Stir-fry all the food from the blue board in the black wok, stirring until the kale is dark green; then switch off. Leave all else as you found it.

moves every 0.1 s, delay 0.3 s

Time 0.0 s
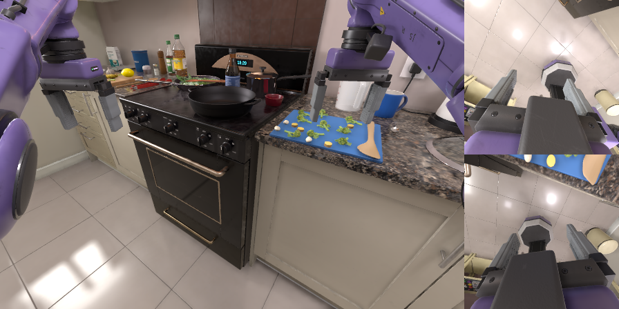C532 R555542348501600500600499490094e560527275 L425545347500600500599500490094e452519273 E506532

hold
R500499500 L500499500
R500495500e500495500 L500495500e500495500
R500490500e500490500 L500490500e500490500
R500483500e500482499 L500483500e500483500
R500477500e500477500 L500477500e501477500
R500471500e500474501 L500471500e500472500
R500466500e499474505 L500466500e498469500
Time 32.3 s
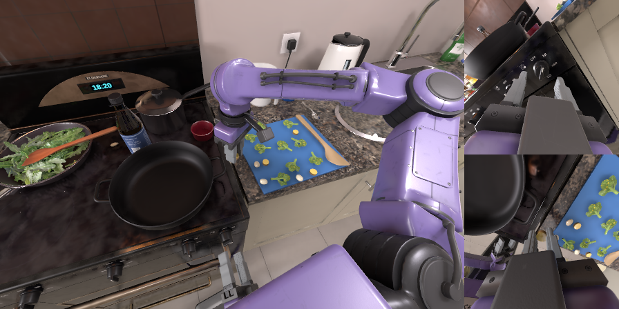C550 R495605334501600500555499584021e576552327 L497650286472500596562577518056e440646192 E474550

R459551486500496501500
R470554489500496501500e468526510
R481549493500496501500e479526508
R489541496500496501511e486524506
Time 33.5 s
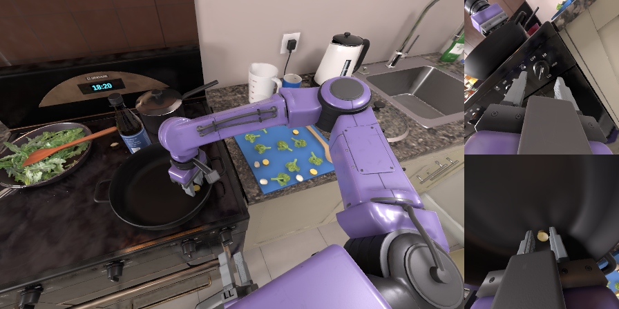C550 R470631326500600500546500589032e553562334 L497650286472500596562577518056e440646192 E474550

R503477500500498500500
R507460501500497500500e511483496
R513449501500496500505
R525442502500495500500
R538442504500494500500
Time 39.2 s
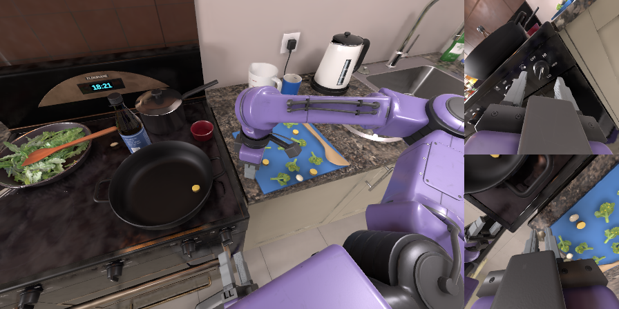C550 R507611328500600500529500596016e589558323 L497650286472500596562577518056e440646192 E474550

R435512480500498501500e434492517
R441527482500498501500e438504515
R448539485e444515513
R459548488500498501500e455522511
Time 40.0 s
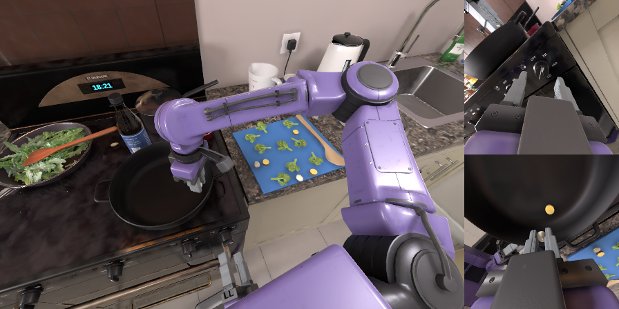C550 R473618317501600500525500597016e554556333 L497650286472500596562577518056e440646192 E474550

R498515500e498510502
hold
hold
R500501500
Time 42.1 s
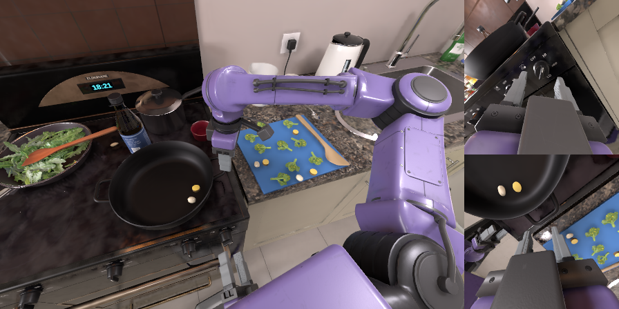C550 R500607336499600500519500598039e586559325 L497650286472500596562577518056e440646192 E474550

R548535528500498499500
R537534521
R526530515
R516521509500499499500
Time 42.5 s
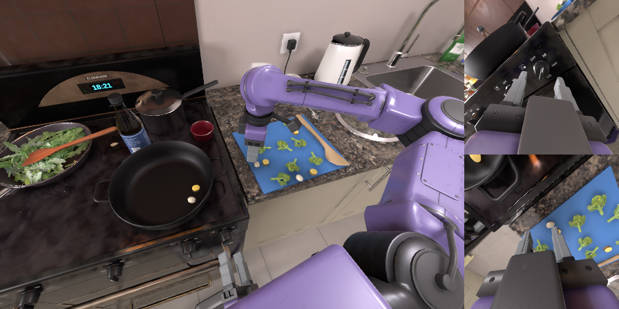C550 R518614346499600500517500599039e598566318 L497650286472500596562577518056e440646192 E474550

hold
hold
hold
hold
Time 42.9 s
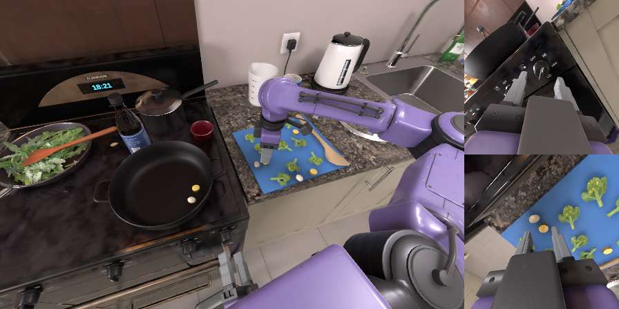C550 R526623351500600500515500599039e602569315 L497650286472500596562577518056e440646192 E474550

R500509500500499500500
R500518500
R500524500
R500524500500499500500
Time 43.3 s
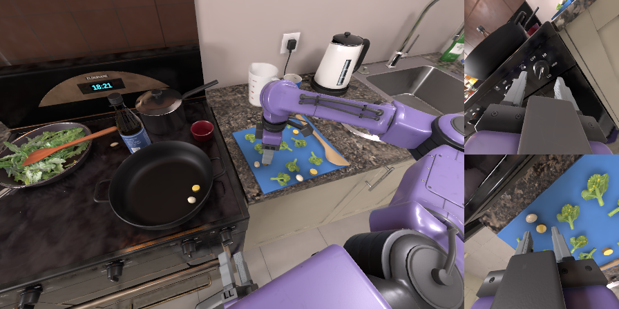C550 R526624351500600500515500599039e602570315 L497650286472500596562577518056e440646192 E474550

R500517500
hold
hold
R500501499500500500497
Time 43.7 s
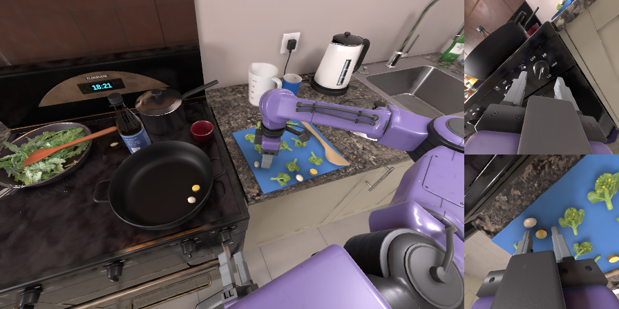C550 R526631351500600500514500599039e602571315 L497650286472500596562577518056e440646192 E474550

R500500499500500500496
R500500500500500500497
hold
R500500500500500500497
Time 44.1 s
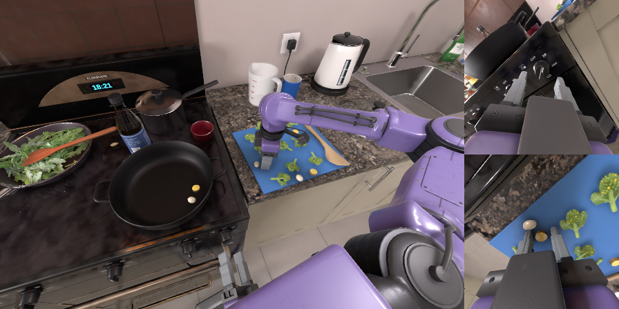C550 R526632351500600500514500599035e602571315 L497650286472500596562577518056e440646192 E474550

hold
R500500500500500500497
hold
R500499500500500500497
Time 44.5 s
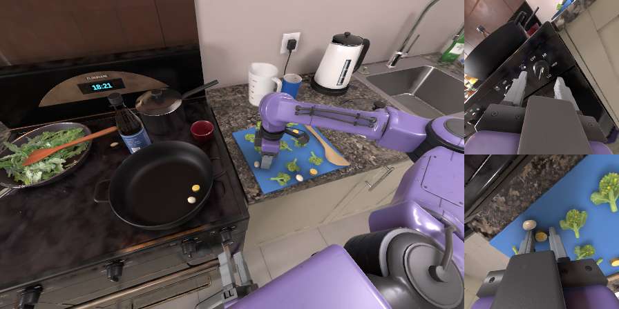C550 R526632351500600500514500599030e602571315 L497650286472500596562577518056e440646192 E474550

hold
R500499500500500500497
hold
R500500500500500500497
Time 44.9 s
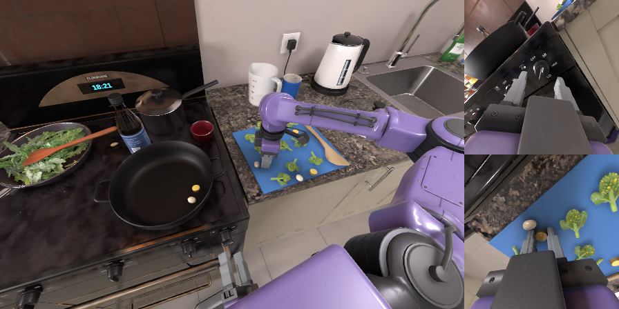C550 R526631351500600500514500599024e602571315 L497650286472500596562577518056e440646192 E474550

hold
hold
R500500499500500500496
R500500499500500500508
hold
R499500500
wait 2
R500500500
hold
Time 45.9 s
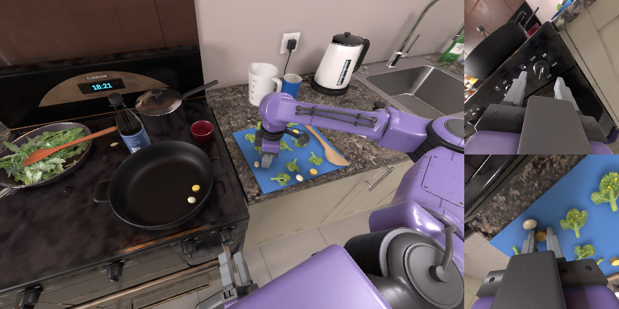C550 R526631351500600500514500599022e602571315 L497650286472500596562577518056e440646192 E474550

hold
R496490499500502500500
R491480497500505500500
R481466495500509500500
R471457492500512500500e482484514
R459452489500514500500e473481520
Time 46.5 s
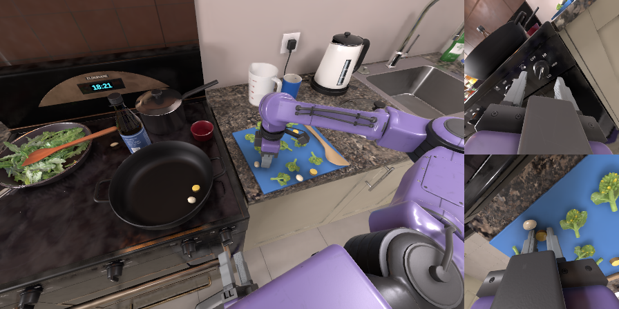C550 R526631351500600500514500599022e601571315 L497650286472500596562577518056e440646192 E474550

R450452486500515500500
R442457484500515500500
R437464482500515500500
R433473480500516500500
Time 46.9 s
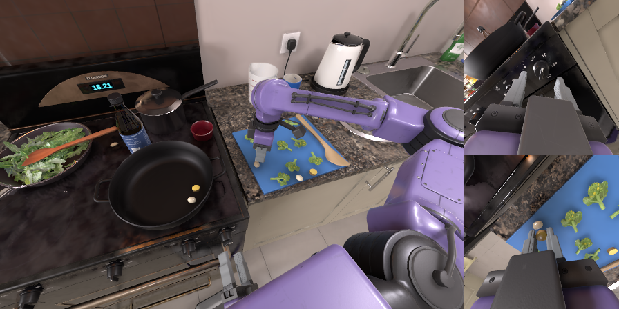C550 R517618349500600500526500597022e595565320 L497650286472500596562577518056e440646192 E474550

R430483479500516500500e439475520
R429496479500516500500
R429509480500516501500
R435526482500516501500
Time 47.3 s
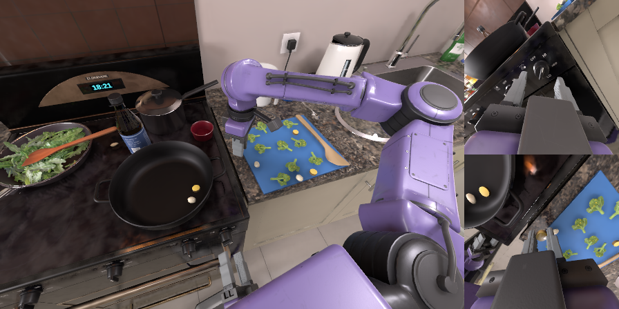C550 R499608344501600500541500591022e579556327 L497650286472500596562577518056e440646192 E474550

R442540484500516501500e446509511
R455550487500515501500
R467554491500515501500
R480550494500513501500
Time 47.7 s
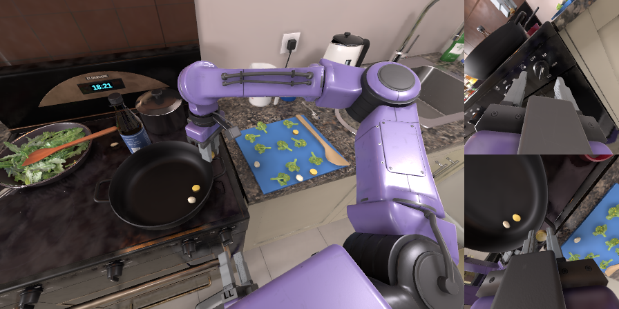C550 R479610338501600500556500583022e560553331 L497650286472500596562577518056e440646192 E474550

R489541497501511501511e488517504
R495528499
hold
hold
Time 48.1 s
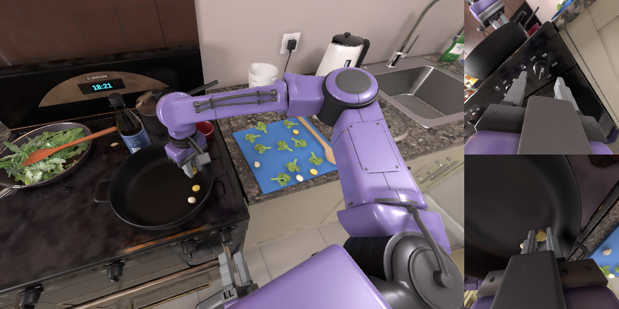C550 R468625335501600500568500574022e551558333 L497650286472500596562577518056e440646192 E474550

hold
hold
hold
R502489500500503500500
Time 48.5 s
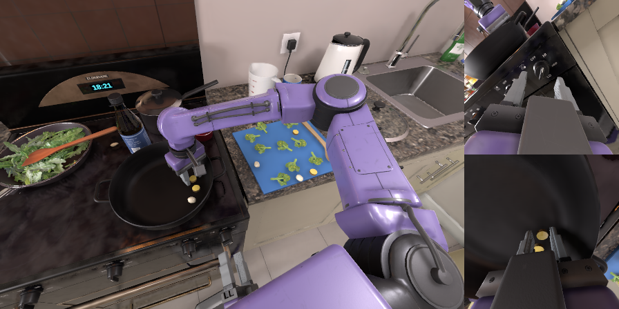C550 R467630335500600500571500571033e550560334 L497650286472500596562577518056e440646192 E474550

R503477500500506500500
R508461502500510500500e511479495
R515450503500514500504e518475493
R527443507499516500500
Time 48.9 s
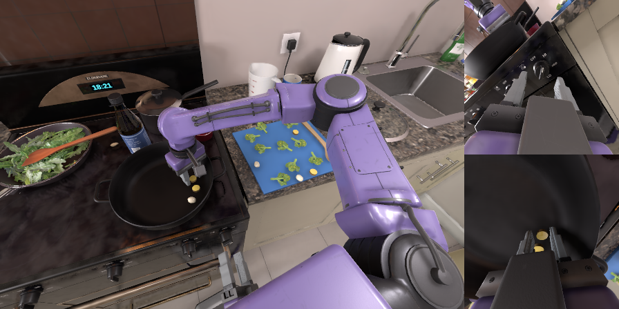C550 R468628335500600500572500569033e551559333 L497650286472500596562577518056e440646192 E474550

R540443510499518500500
R553451514499518500500
R564464516500518500500e561489483
R572482518500518500500e566502482
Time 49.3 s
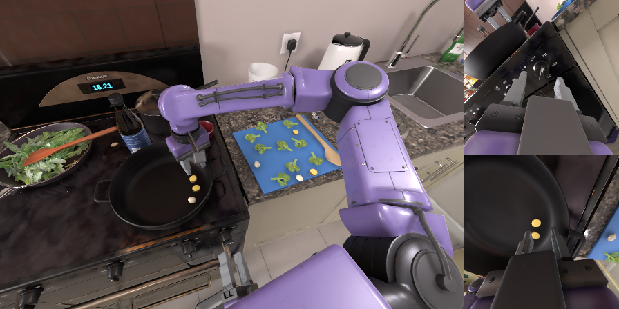C550 R474613337500600500582500558037e558551331 L497650286472500596562577518056e440646192 E474550

R575499519500518500500e567514481
R574517519499518499500e564522480
R570530518499518499500e557528480
R560540515499518499500e548529481
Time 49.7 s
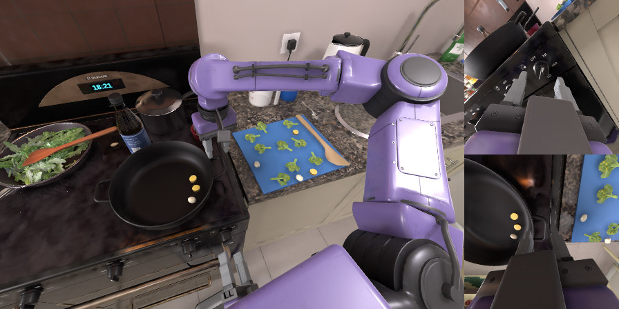C550 R493605342499600501591501541037e577549326 L497650286472500596562577518056e440646192 E474550

R549544512500518499500e538530484
R535541508500516499500e526524488
R524535506500512499500
R514524503500508499500
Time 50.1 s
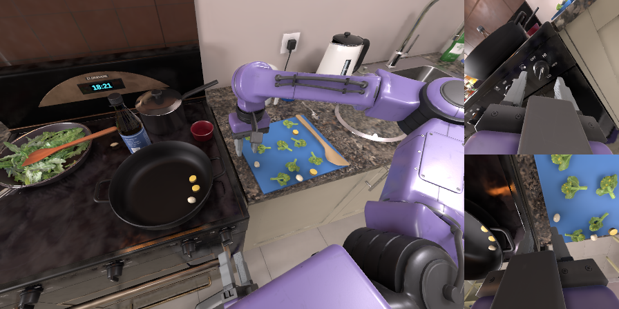C550 R512614347499600500597501524037e592558320 L497650286472500596562577518056e440646192 E474550

hold
R502505500500502500500
hold
R500500500
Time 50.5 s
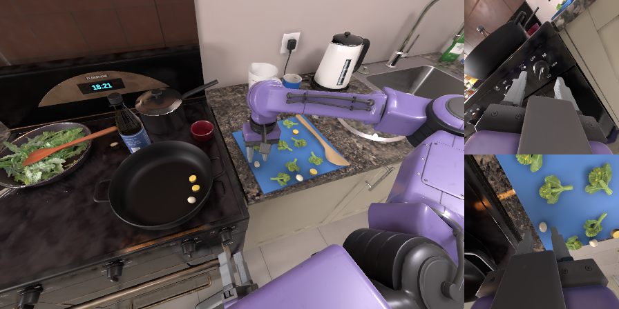C550 R519623348500600500599500513037e597562318 L497650286472500596562577518056e440646192 E474550

hold
R500502500
R500509500500502500500
R500518500500504500500
R500523500500504500500
R500523500500504500500
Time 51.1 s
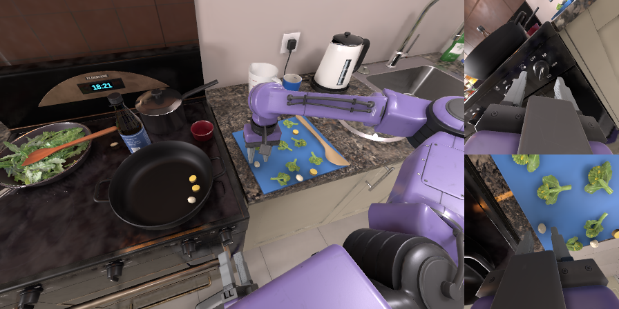C550 R519624348500600500599500512037e597562318 L497650286472500596562577518056e440646192 E474550

R500516500
hold
hold
R500501500500500500497
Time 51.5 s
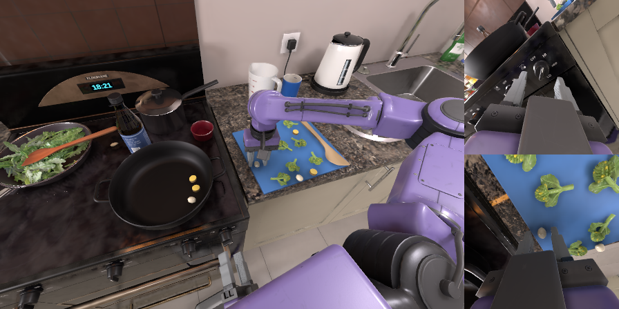C550 R519630348500600500600500508037e596564319 L497650286472500596562577518056e440646192 E474550

R500501500500500500496
hold
R500500500500500500497
hold
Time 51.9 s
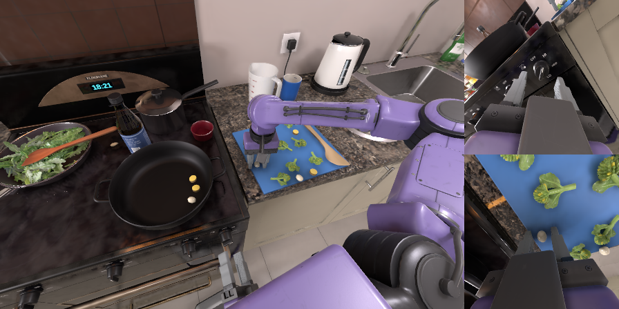C550 R519631348500600500600500508033e596564319 L497650286472500596562577518056e440646192 E474550

R500500500500500500497
hold
R500500500500500500497
hold
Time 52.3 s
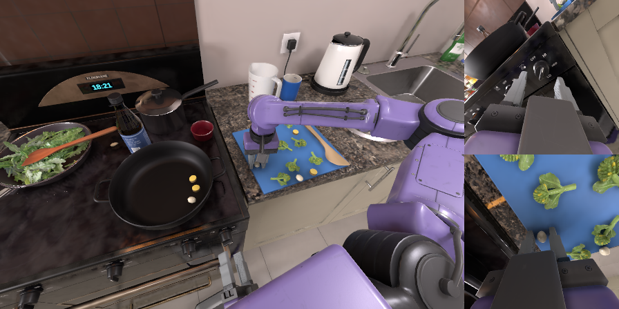C550 R519631348500600500600500508027e596564319 L497650286472500596562577518056e440646192 E474550

R500500500500500500497
hold
R500500500500500500497
hold
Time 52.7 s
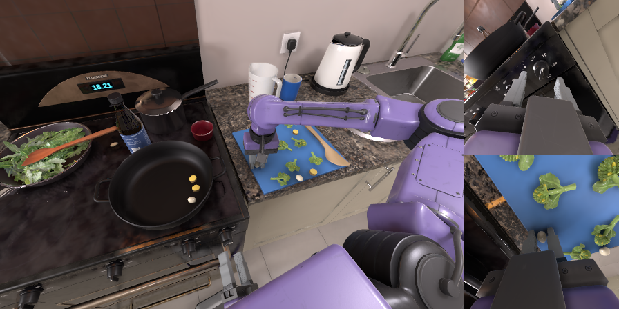C550 R519631348500600500600500508021e596564319 L497650286472500596562577518056e440646192 E474550

R500500500500500500497
hold
hold
hold
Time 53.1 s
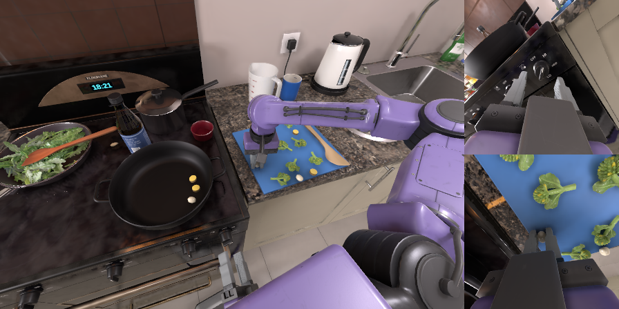C550 R519632348500600500600500508017e596564319 L497650286472500596562577518056e440646192 E474550

hold
R496489499
R492478499
R483463498
R475454497e482479508
R464450496e472474512
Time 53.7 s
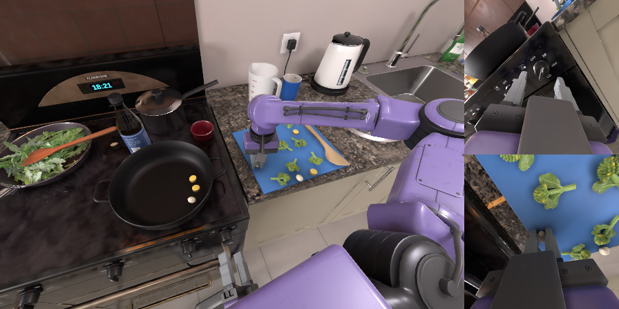C550 R518629348500600500600500508016e596563319 L497650286472500596562577518056e440646192 E474550

R455450495e463471515
R445457493e453469517
R438465492e445470517
R432477492e439475516
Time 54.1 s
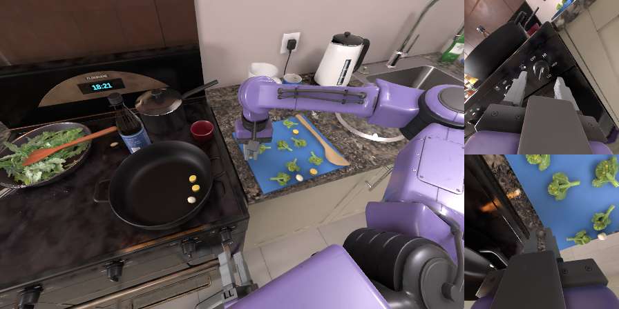C550 R509616348500600500600500508016e589556322 L497650286472500596562577518056e440646192 E474550

R429488492e435481514
R429502492e434489513
R430514492e434497511
R435528492e438507510
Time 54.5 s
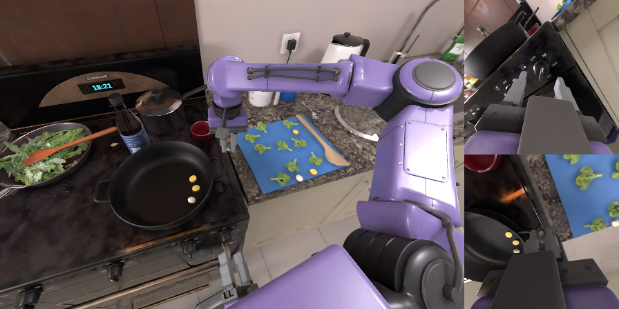C550 R490607345501600500600499508016e572548327 L497650286472500596562577518056e440646192 E474550

R441539493e443515509
R452548494e453522508
R464551496e463525507
R477548497501500501500e475525506
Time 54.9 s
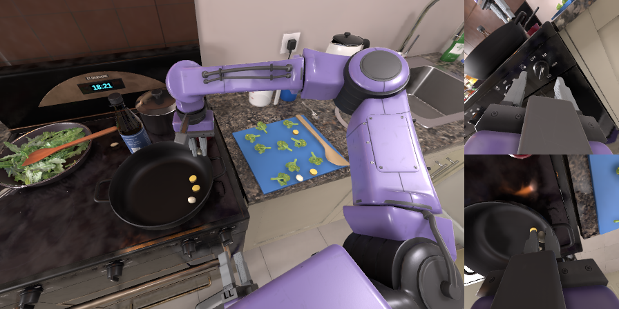C550 R471613343501600499600499508016e553548330 L497650286472500596562577518056e440646192 E474550

R487540499501500501511
R494527500
hold
hold
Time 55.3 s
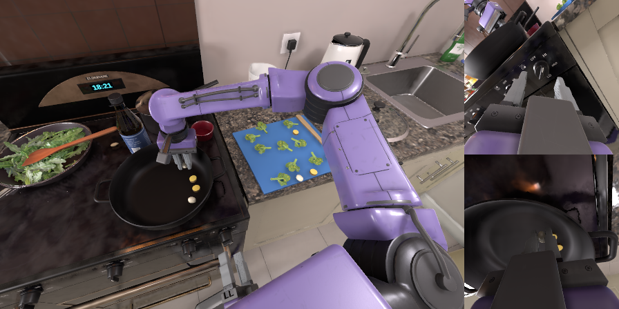C550 R461627342501600500600500508027e543555332 L497650286472500596562577518056e440646192 E474550

hold
R500501500
hold
hold
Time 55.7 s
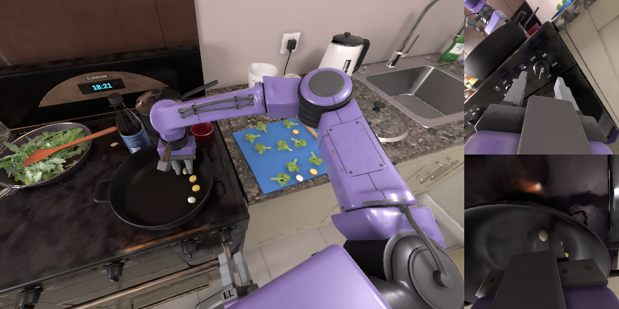C550 R460630342500600500600500508027e542557332 L497650286472500596562577518056e440646192 E474550

R502490500
R504478500
R511462500
R519451500500500500512e522478495
R532447500
R544448499
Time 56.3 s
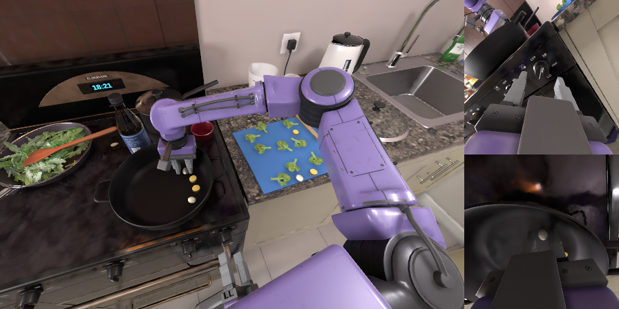C550 R461627342500600500600500508027e544554331 L497650286472500596562577518056e440646192 E474550

R556457499
R565467499e564489488
R571479499e569500487
R575488499e571508484
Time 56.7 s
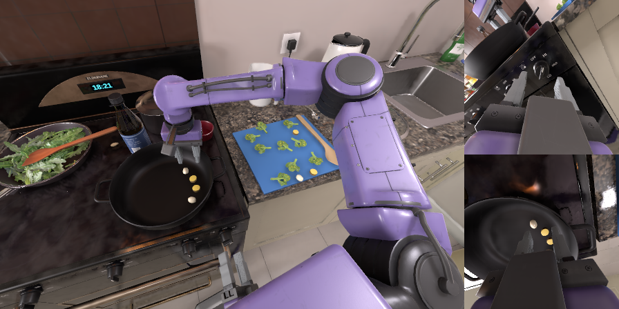C550 R470612342499600500600501508039e556547329 L497650286472500596562577518056e440646192 E474550

R576497499e571515481
R577503499e570520476
R576509499e568528473
R576513499e565534469
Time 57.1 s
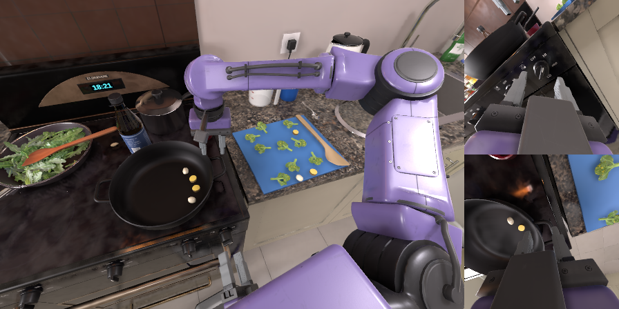C550 R491605342499600501600501507039e576548325 L497650286472500596562577518056e440646192 E474550

R575516499e562540465
R575518499
R574521498
R574523499
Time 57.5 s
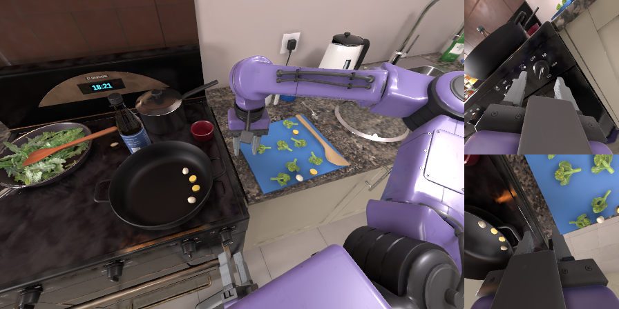C550 R513608342499600501600501508039e597557317 L497650286472500596562577518056e440646192 E474550

R573525499
R572526499
R568525499
R562524499
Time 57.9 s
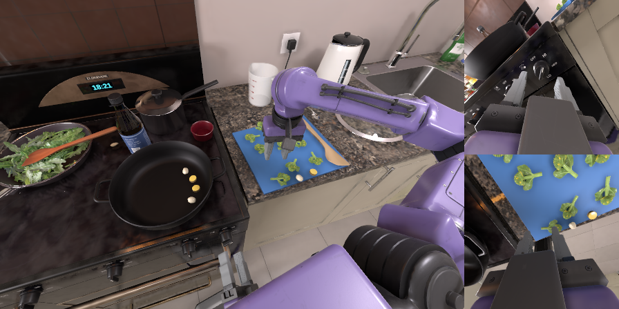C550 R535613342499600500600501507039e612571303 L497650286472500596562577518056e440646192 E474550

R552520499
R541516499
R527510499
hold
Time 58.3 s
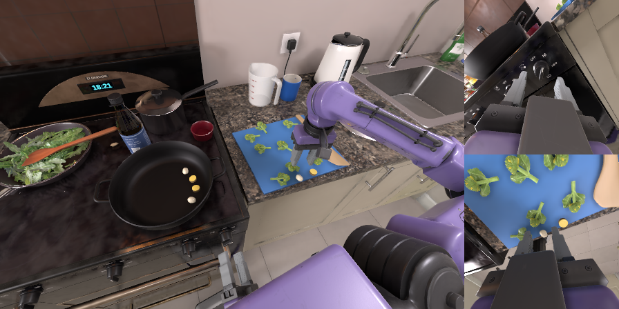C550 R555620342499600500600501507039e619585288 L497650286472500596562577518056e440646192 E474550

hold
R502501500
hold
hold
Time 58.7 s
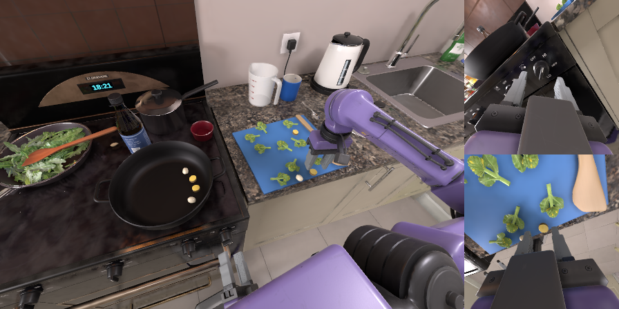C550 R563623342500600500600500508039e620589283 L497650286472500596562577518056e440646192 E474550

R500509500500495500500
R500518500500490500500
R500524500500488500500
R500523500500490500500
R500516500500493500500
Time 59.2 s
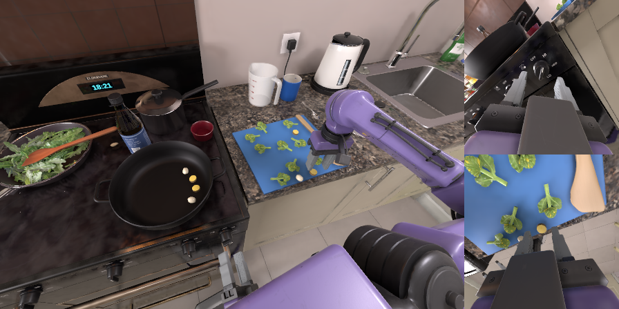C550 R564625342500600500600500509039e620590282 L497650286472500596562577518056e440646192 E474550

hold
hold
R500501500500500500497
R500501500500500500496
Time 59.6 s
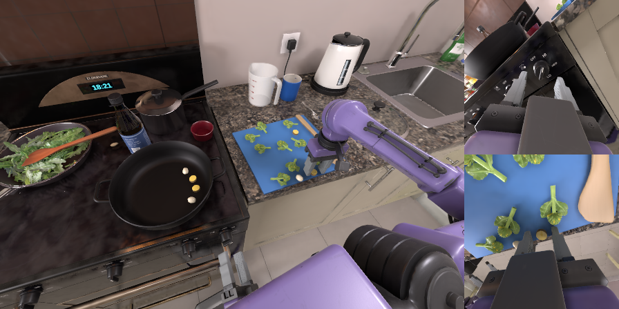C550 R564631342500600500598500519039e620592281 L497650286472500596562577518056e440646192 E474550

R500500500500500500497
hold
R499500499500500500497
hold
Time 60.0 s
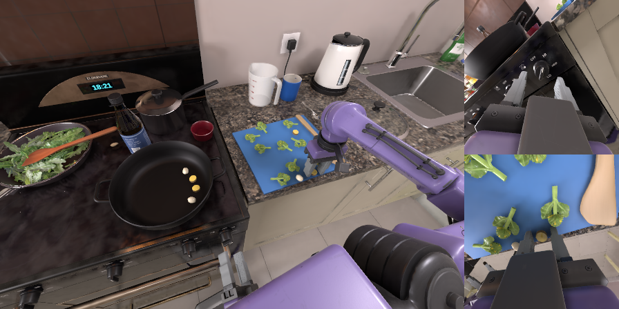C550 R564632342500600500598500520033e620592281 L497650286472500596562577518056e440646192 E474550

R500500500500500500497
R500500500
R500500500500500500497
hold
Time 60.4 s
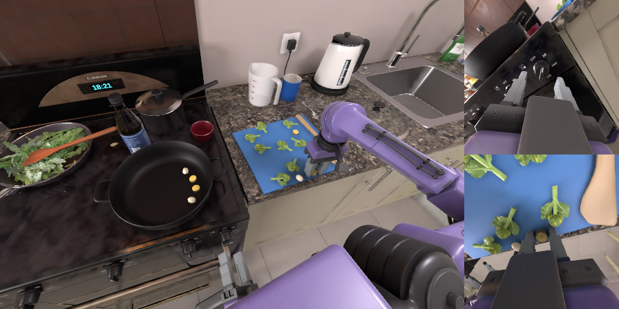C550 R564632342500600500598500520027e620592281 L497650286472500596562577518056e440646192 E474550

R500500500500500500497
hold
R500500500500500500497
hold
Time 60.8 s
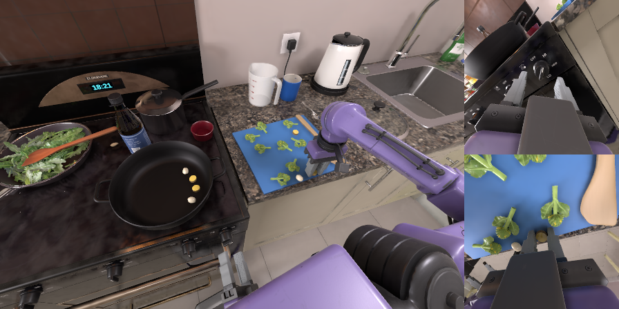C550 R564632342500600500598500520021e620592281 L497650286472500596562577518056e440646192 E474550

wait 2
R495490499
R490479498
R480465496
R470457494500501500500
R458452492
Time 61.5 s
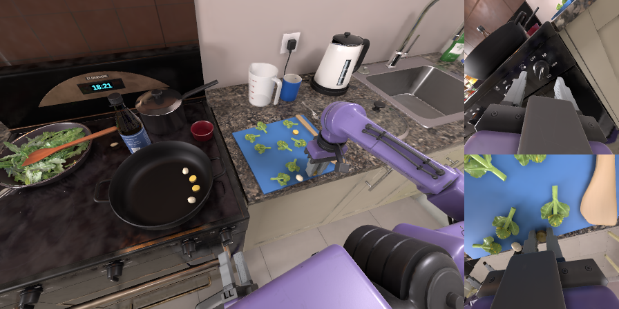C550 R563631342500600500598500520020e620591282 L497650286472500596562577518056e440646192 E474550

R447451490
R438455488
R431461486
R426470485
